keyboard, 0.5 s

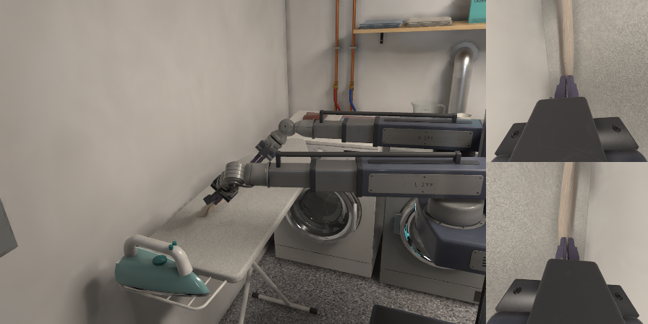R -36 642 1402, -72 69 -9, -67 -66 34, 2. L -147 642 1183, -36 69 63, 68 66 -33, 2. Camera 1596, -3 39 92, 100 8 0

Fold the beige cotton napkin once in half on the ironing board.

R> d36 f30 s19 k7 l13 x2 L> d36 f30 s18 k7 l14 z3
